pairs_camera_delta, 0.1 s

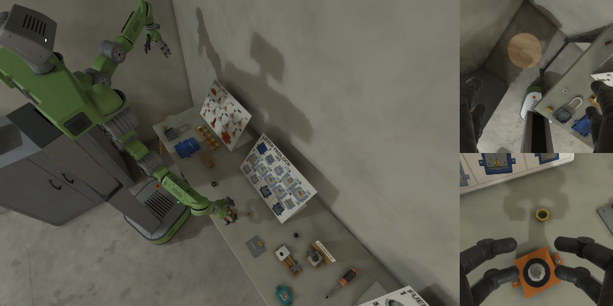R 18 317 1152, 62 31 72, 21 82 -53, 41, tips 18 -29 131, 18 28 131, -18 29 130, -18 -28 130. L -469 -657 1387, 0 53 85, 95 26 -17, 126, tips 18 74 147, 18 -74 147, -18 -74 147, -18 74 147. Base. Camera 1213, -1 -54 -84

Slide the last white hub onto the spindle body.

R: position x=+0 y=-3 z=-4 grip=-2 thumb thumb_x=+0 thumb_y=+2 thumb_z=+0 index index_x=+0 index_y=-1 index_z=+0 middle middle_x=+0 middle_y=+0 middle_z=+0 ring ring_x=+0 ring_y=+0 ring_z=+0 | L: position x=+0 y=+0 z=+0 | base forward=+0 left=+0 turn_left=+0.0
